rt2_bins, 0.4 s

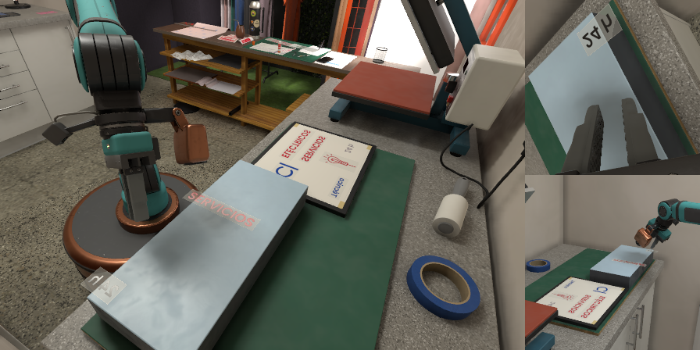R 423 -514 138, 24 -47 -85, -69 53 -49, 19. Camera 652 -794 474, -9 77 -63, 99 16 5

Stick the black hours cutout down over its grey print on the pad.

0 79 92 115 98 97 166 211
